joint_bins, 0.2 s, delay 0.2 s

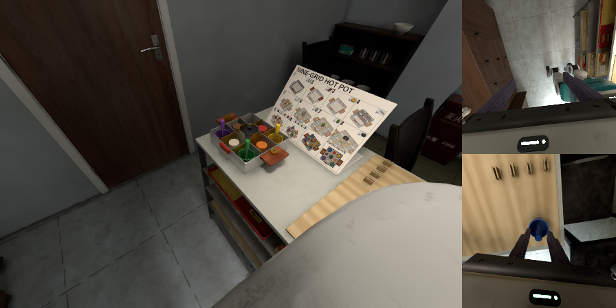R joints 97 122 -101 24 -87 85 -81, -155 -809 117, 0 0 -100, -28 -96 0, 44. L joints -1 130 40 100 -40 111 -145, 301 321 497, 0 0 -100, 0 -100 0, 128. Torso joints 399. Base. Head -34 45. Camera 137 -46 571, 59 -40 -70, -57 -82 0

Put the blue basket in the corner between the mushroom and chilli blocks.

128 128 128 128 128 128 128 18 128 128 128 128 128 128 128 255 128 128 128 128 128 128
